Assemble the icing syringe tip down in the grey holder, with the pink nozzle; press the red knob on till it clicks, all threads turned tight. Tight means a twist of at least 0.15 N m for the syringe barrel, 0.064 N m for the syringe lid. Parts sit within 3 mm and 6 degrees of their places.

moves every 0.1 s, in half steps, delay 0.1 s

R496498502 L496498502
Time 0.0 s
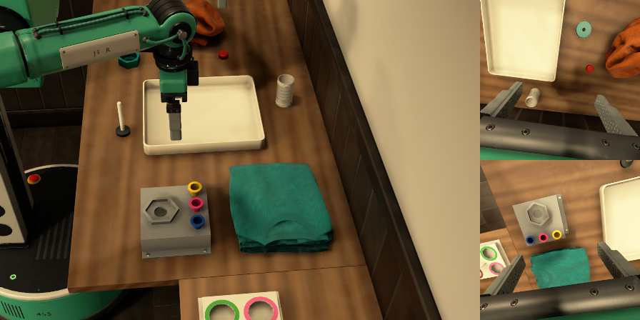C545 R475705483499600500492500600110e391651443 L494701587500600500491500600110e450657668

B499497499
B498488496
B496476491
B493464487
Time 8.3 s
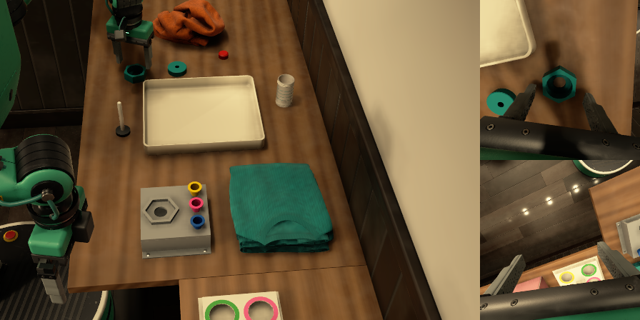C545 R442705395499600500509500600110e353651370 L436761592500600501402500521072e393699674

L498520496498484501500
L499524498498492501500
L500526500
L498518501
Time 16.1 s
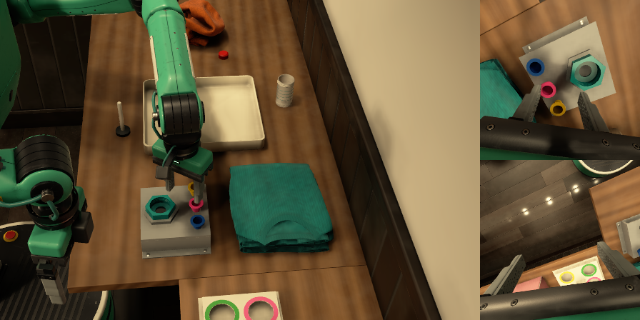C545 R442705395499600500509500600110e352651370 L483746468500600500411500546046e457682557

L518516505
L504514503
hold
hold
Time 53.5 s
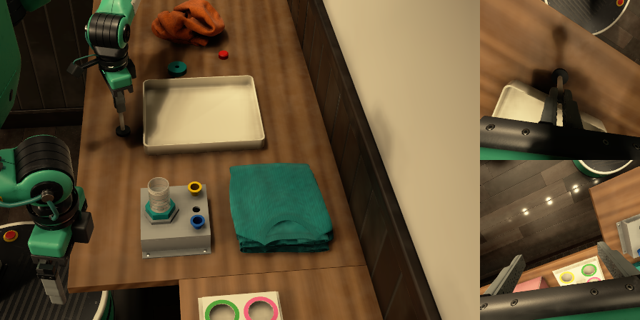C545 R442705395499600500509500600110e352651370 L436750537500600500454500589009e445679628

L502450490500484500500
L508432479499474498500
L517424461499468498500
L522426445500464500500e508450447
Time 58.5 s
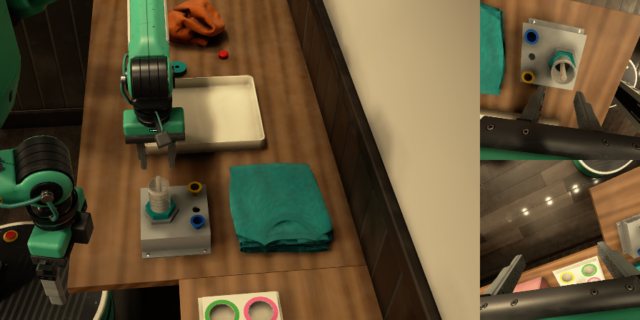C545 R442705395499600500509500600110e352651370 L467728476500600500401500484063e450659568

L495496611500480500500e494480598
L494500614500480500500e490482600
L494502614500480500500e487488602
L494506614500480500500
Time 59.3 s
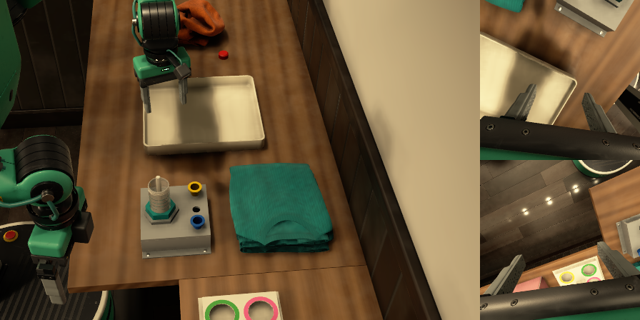C545 R442705395499600500509500600110e352651370 L466730523501600500410500456070e442656612

L494514614501480502500e461514594
L496516613502480499500e460520592
L496518613502480499500e455524590
L495518611500480500500e449528589
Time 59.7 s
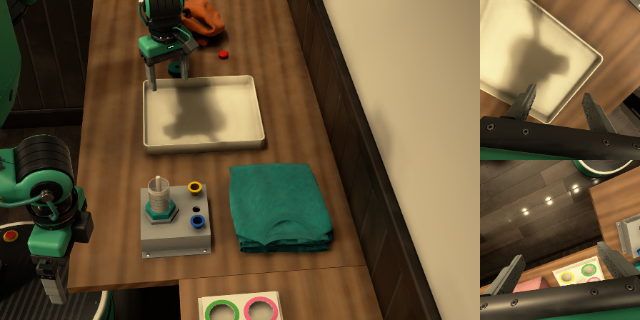C545 R442705395499600500509500600110e352651370 L466734547500600500417500444070e433659632

L495520611500480500500e446532586
L495522611502480499500e444536582
L495526611502482499500e441542577
L495530609500482500500e439546571
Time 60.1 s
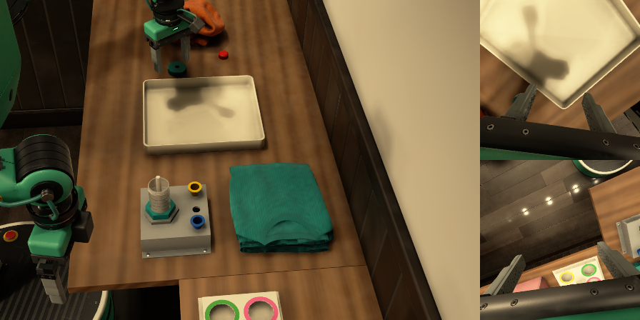C545 R442705395499600500509500600110e352651370 L465739570501600500426500432070e421667651

L496534608501480502500e439552567
L495540605501480502500e443570563
L497548599500480500500e444574555
L496556584502482499500e452562543
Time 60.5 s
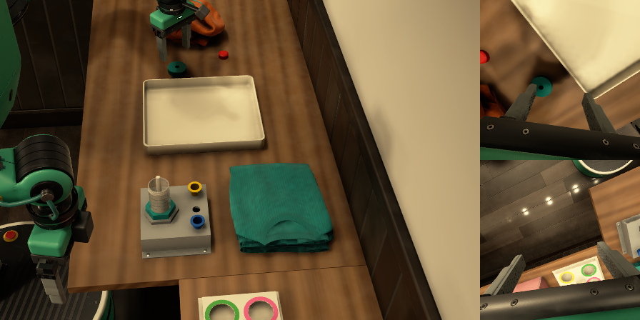C545 R442705395499600500509500600110e352651370 L464748592500600499437499423070e407681665

L497560563502484499500e467556529
L497550535502490499500e484540517
L499536512
L500516500500498500500
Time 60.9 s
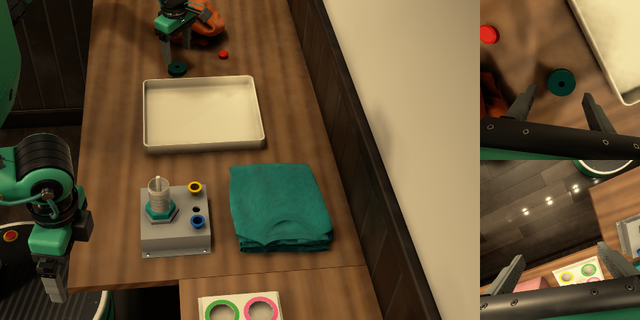C545 R442704395499600500509500600110e352651370 L464759601500600500443500418070e403690669

L499504498
hold
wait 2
L498498501
hold
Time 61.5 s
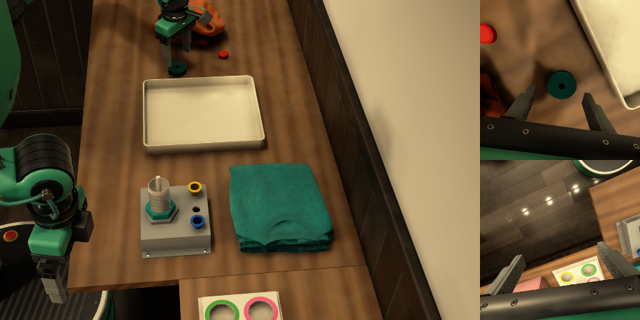C545 R442705395499600500509500600110e352651370 L464759600500600500443500418070e403690669

L497498499
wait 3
L497508499
L496520497
L496532497
L496540497
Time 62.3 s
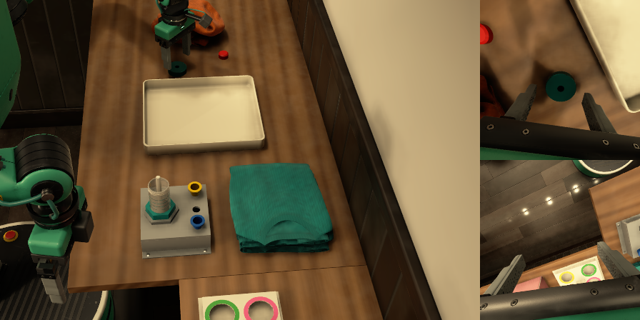C545 R442705395499600500509500600110e352651370 L464763600500600500443500418070e404691669

L496536500
L496526502
L498512501
hold
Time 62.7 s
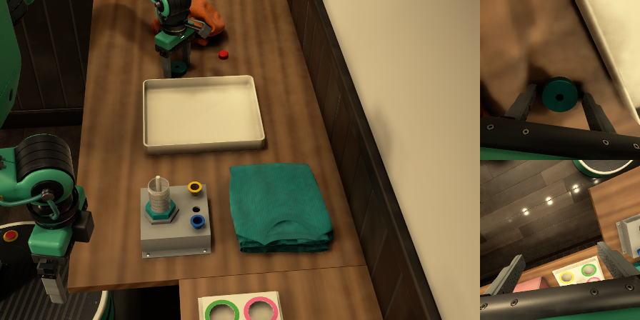C545 R442705395499600500509500600110e352651370 L464769600500600500443500418070e405692668

hold
L498498501500500500477
hold
hold
hold
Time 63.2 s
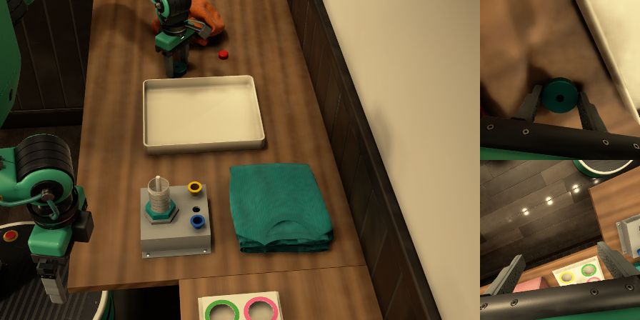C545 R442705395499600500509500600110e352651370 L464769600500600500443500418051e405692668

L497496499
L499486498500498500494
L498470496500492500500
L498446483500482500500e506480495
L497428466499472498500e515464486
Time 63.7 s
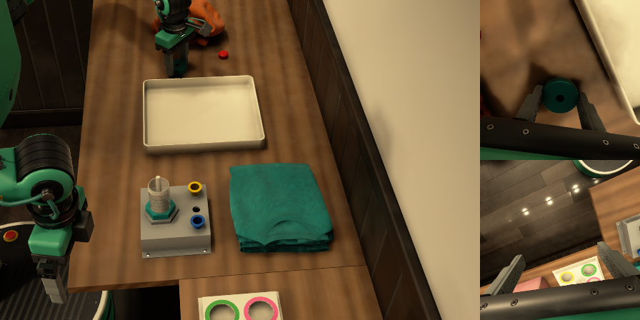C545 R442705395499600500509500600110e352651370 L464765599500600500447500415051e405691668

L499422443502466499500
L499424425500462500500
L502434411500462500500
L501442404500462500500
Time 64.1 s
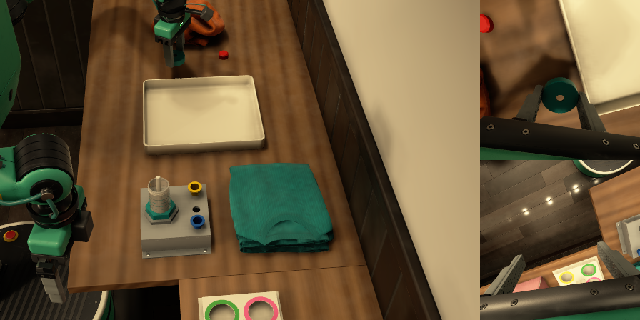C545 R442705395499600500509500600110e352651370 L464750586500600500470500405051e414681661

L501450400498460501500e566444433
L501454400497460499500e561444429
L500460398497460499500e559446420
L499464396498460501500
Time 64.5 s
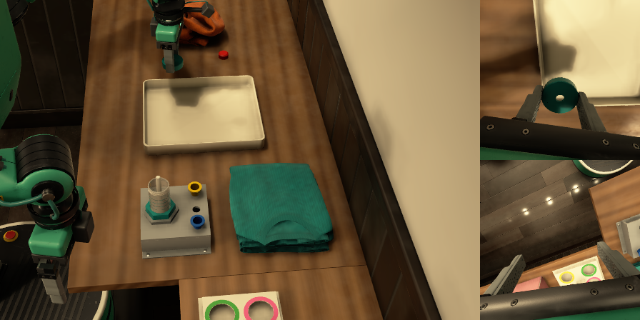C545 R442705395499600500509500600110e352651370 L465739565500600500499500400051e427669646

L501466395500462500500
L503468394499462498500
L500472394497460499500
L500474394498460501500e537460402
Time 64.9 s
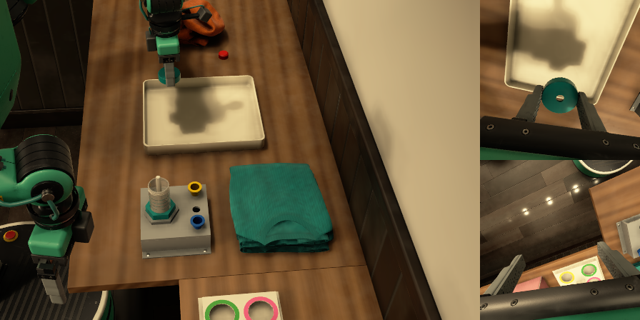C545 R442705395499600500509500600110e352651370 L465733543500600501527501404051e437660627

L500474394498460501500
L502476393499460498500
L500480394499462498500
L501482395500462500500
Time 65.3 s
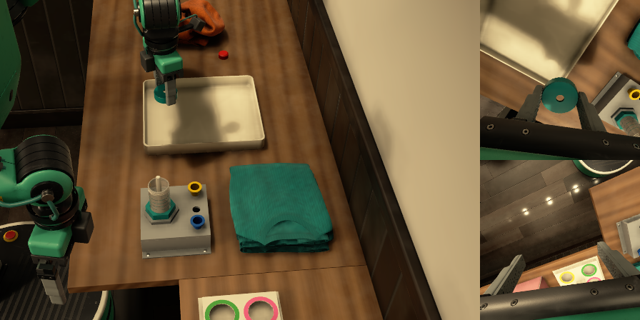C545 R442705395499600500509500600110e352651370 L466728519500600501554501416051e443652604

L500484394498460501500
L502486393497460499500
L502488393497462499500
L500490394499462498500
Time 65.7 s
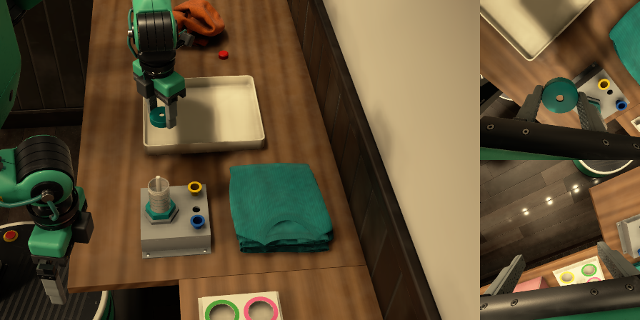C545 R442705395499600500509500600110e352651370 L467725496500600501576500435051e445649582

L500496394500460500500
L501500395498462501500
L501506409497466499500
L502512430499472498500
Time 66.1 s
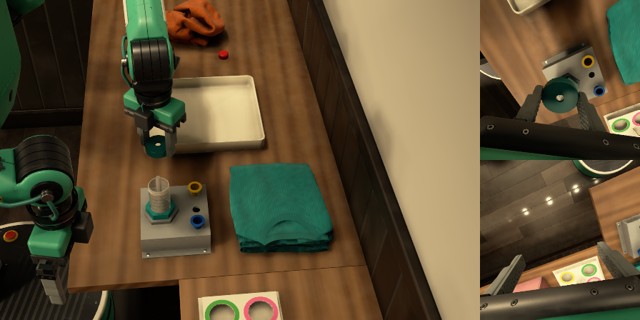C545 R442705395499600500509500600110e352651370 L467725473499600501591501458051e444651560

L499520461499484498500
L498522487497492499500
L498514501
L500504504500500500500
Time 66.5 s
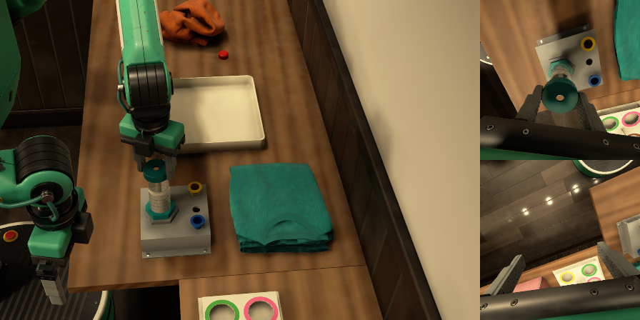C545 R442705395499600500509500600110e352651370 L467729466500600500595500469051e444653554

hold
hold
hold
L497502504
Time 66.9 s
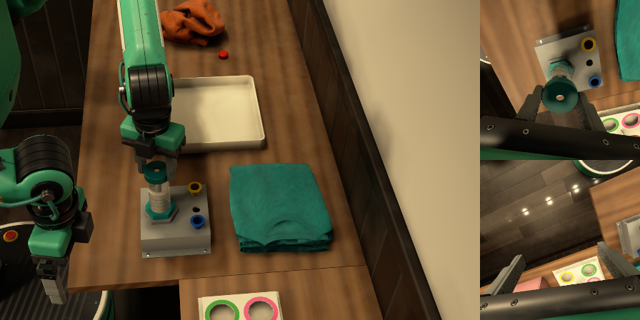C545 R442705395499600500509500600110e352651370 L467729466500600500595500469051e444653554

L497506504
L499510503
L498510501e500504491
L498510501
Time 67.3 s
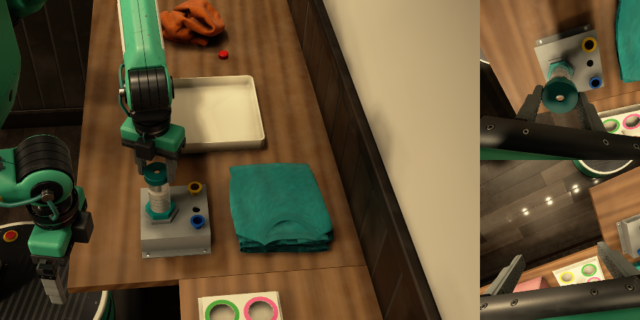C545 R442705395499600500509500600110e352651370 L467731466500600500595500469051e444654553

L498508501
L499510503
L499510503
L497510504
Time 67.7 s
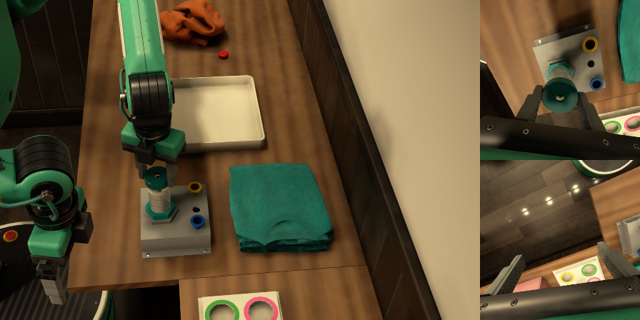C545 R442705395499600500509500600110e352651370 L468734466500600500595500468051e444654553

L497510504
L497510504
L499508503
L499508503
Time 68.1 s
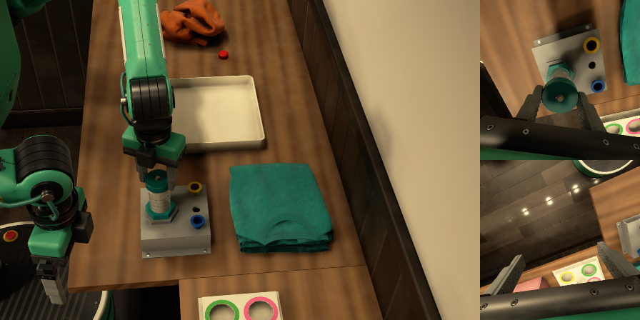C545 R442705395499600500509500600110e352651370 L467736466500600501595500469051e445655553

L498510501
L496510502500506500500
L497504504500530500500
L499502503500560500500
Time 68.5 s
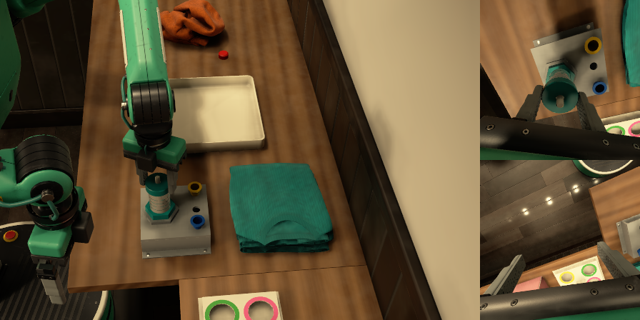C545 R442705395499600500509500600110e352651370 L467738466500600501594500465051e445657553

L499502503500586500500
L499502503500604500500
L499502503500610500500
L499502503500612500500
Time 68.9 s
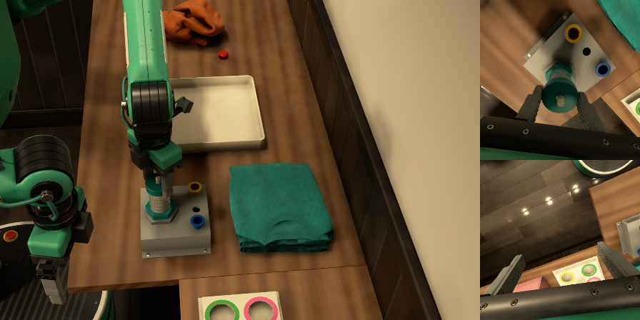C545 R442705395499600500509500600110e352651370 L467738466500600501554500416051e449663555

L499502503500612500500
L499502503500612500500
L499502503500612500500
L499502503500612500500
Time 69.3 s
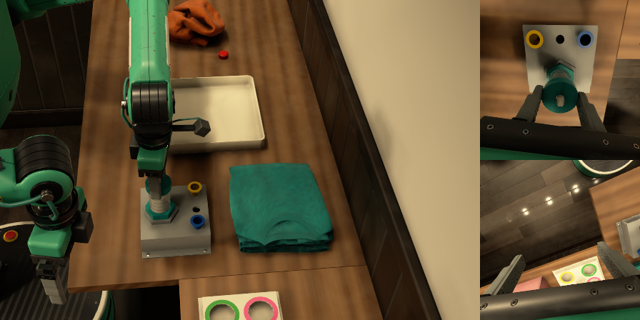C545 R442705395499600500509500600110e352651370 L467738466500600501476501403051e452669557

L501502502500612500500e509526500
L501502502500614500500
L499502503499612498500
L499502503499612498500
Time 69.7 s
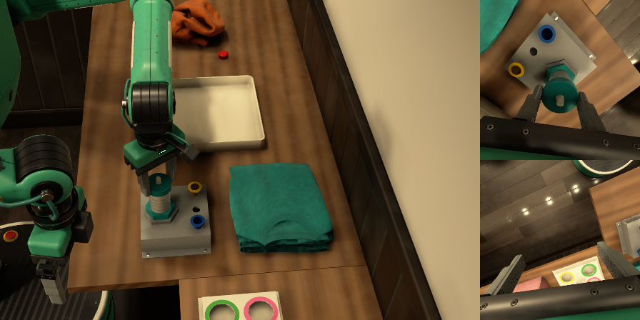C545 R442705395499600500509500600110e352651370 L467738466500600501413500451051e454674557

L501502502500612500500
L501502502500612500500
L499502503500614500500
L499502503499612498500
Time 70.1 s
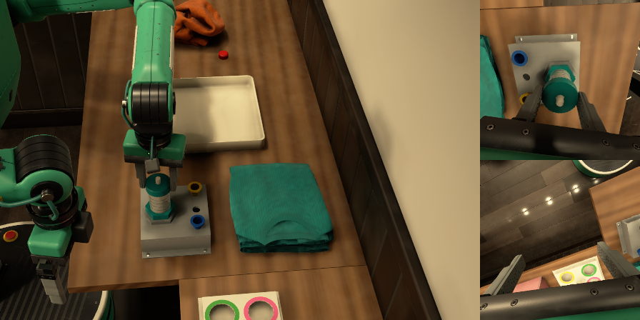C545 R442705395499600500509500600110e352651370 L467738466500600501404500529051e456679558

L499502503499612498500e504514498
L499502503500612500500
L499502503500612500500
L499502503500612500500
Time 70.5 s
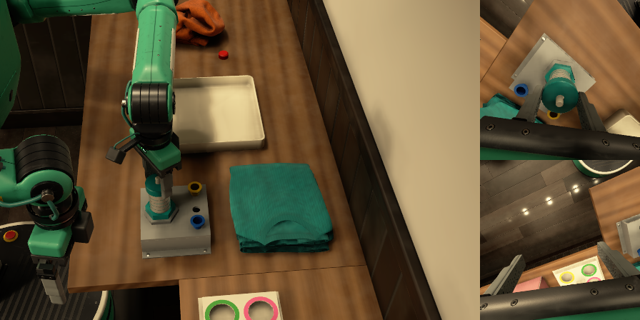C545 R442705395499600500509500600110e352651370 L467738466500600500455500589051e457682558

L499502503500614500500
L499502503500612500500
L499502503500612500500
L499502503500608500500
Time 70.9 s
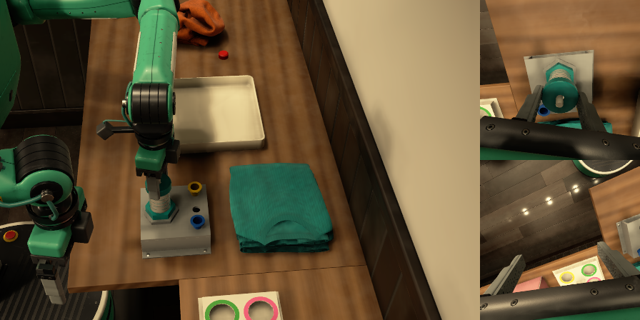C545 R442705395499600500509500600110e352651370 L467739466500600500534500594051e458686558

L499502503500596500500
L499502503499580498500
L499502503499558498500
L499502503500538500500
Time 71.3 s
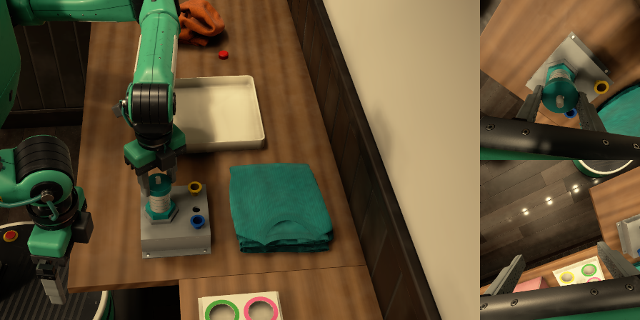C545 R442705395499600500509500600110e352651370 L467739466500600500584500555051e458688558

L501502502502520499500
hold
hold
L499498503500500500500
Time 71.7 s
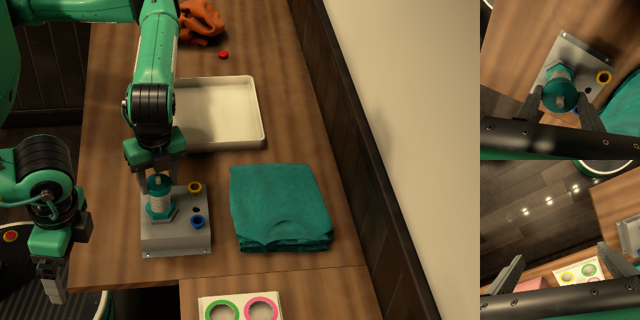C545 R442705395499600500509500600110e352651370 L467739465500600500590500544051e458688558

hold
hold
hold
hold
L499498503500500500513
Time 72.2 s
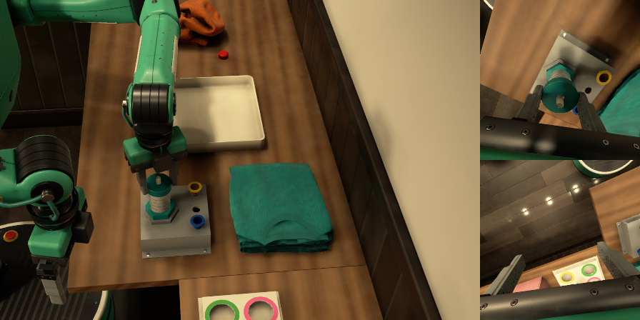C545 R442705395499600500509500600110e352651370 L467739465500600500590500544051e458688558

hold
hold
L496498502
L496500502499488498500
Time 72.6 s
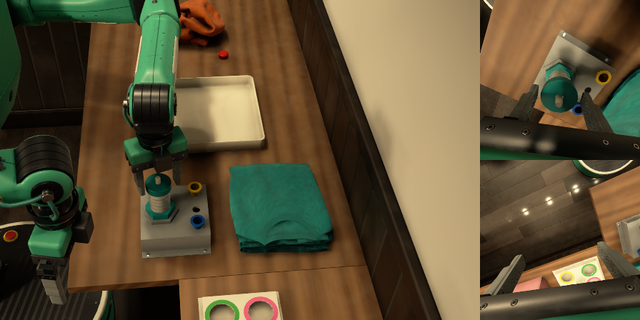C545 R442705395499600500509500600110e352651370 L468739466499600501590500544064e458688558

L497500504499462498500
L500500504499434498500
L499500503500410500500
L498500501500398500500
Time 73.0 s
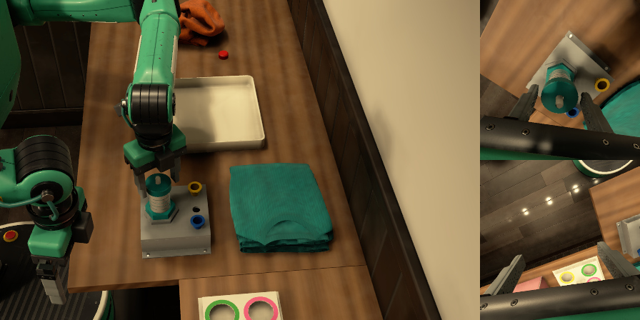C545 R442705395499600500509500600110e352651370 L468739466500600500570500571064e458687558

L498498501500392500500
L496496502500392500500
L497496504499392498500
L497498504499392498500
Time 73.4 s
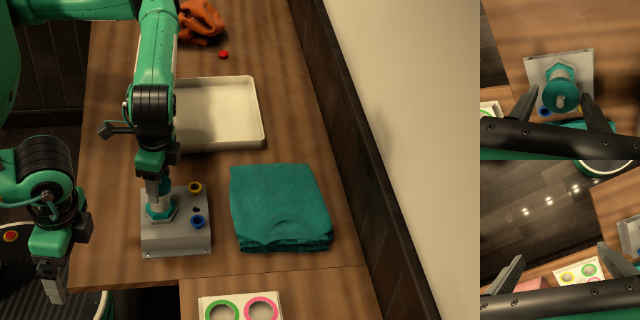C545 R442705395499600500509500600110e352651370 L467739465500600501499499600064e457685558

L499500503498392501500
L498498501498392501500e496484495
L499498503500392500500
L496498502500392500500
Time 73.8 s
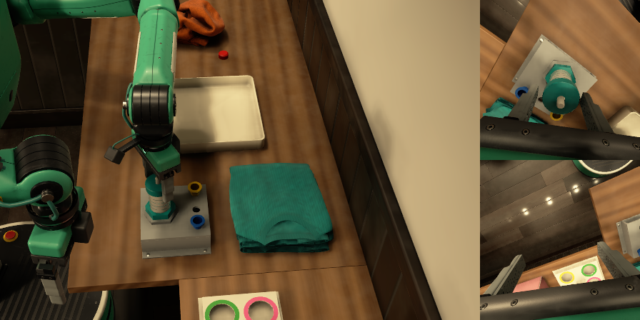C545 R442705395499600500509500600110e352651370 L468739466500600501428500570064e457682558

L496498502499392498500
L497496504499392498500
L499498503500392500500
L499498503498392501500
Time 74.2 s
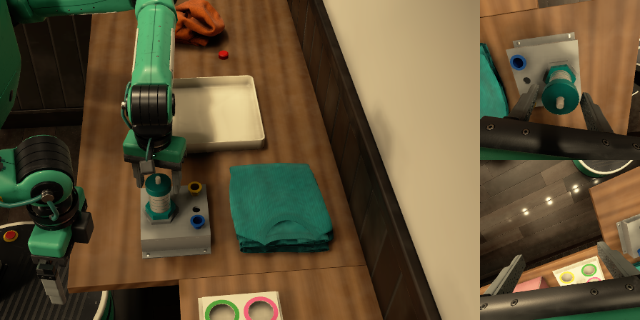C545 R442705395499600500509500600110e352651370 L467739466500600500400500498064e456678558

L498498501500392500500e492480493
L497498504499392498500
L496498502499394498500
L497496504500392500500
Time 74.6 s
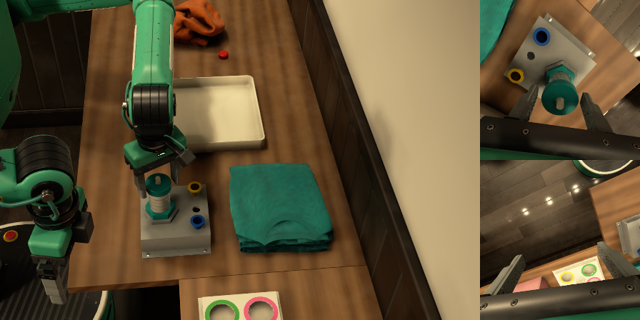C545 R442705395499600500509500600110e352651370 L467739466500600500430500428064e454673558

L499498503500392500500
L499498503500392500500
L496498502500392500500e489476490
L496498502500392500500
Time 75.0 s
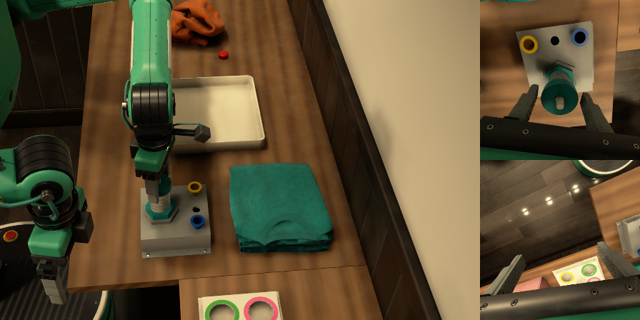C545 R442705395499600500509500600110e352651370 L468739466500600500502500400064e452669556

L498498501499392498500
L498498501499392498500
L496498502500392500500
L497498504498400501500e482472486
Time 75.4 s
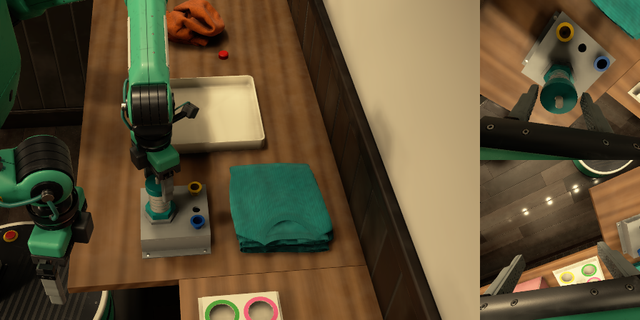C545 R442705395499600500509500600110e352651370 L467739465501600500572500431064e449663555

L499498503498414501500
L499498503500440500500
L499498503500470500500
hold
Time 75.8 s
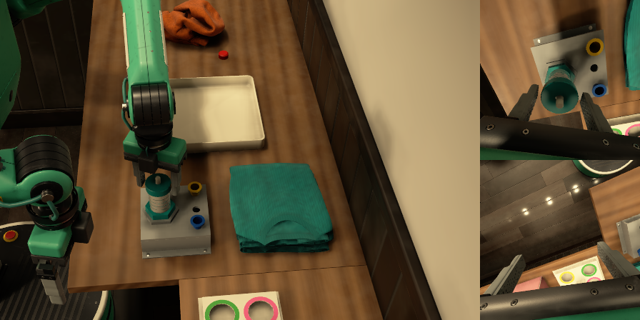C545 R442705395499600500509500600110e352651370 L468739466500600500598500478064e446658553

hold
L496498502500502500483
hold
hold
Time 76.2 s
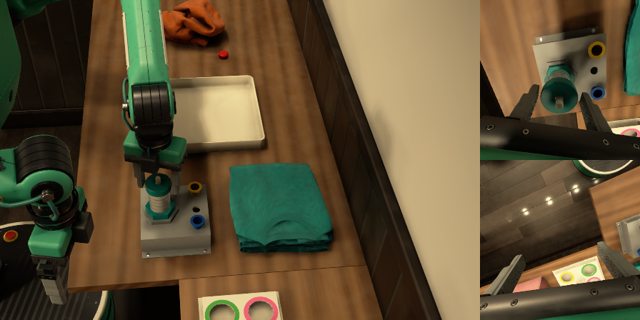C545 R442705395499600500509500600110e352651370 L467739466500600500598500479051e446658553

hold
L499498503500512500500
L499498503500538500495
L497498504500566500500
